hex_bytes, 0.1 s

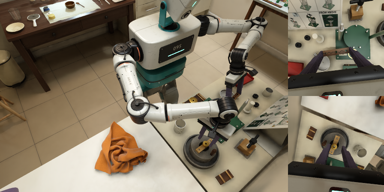R 287 766 342, 1 100 -1, -73 1 68, 44. L 505 797 608, 21 95 -25, -75 0 -67, 99. Base. Camera 923, 1 79 61, 100 -1 0

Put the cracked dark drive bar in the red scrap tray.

8ED87D7988618157FFA857B66E67FD7FA80C81E4E0800800800
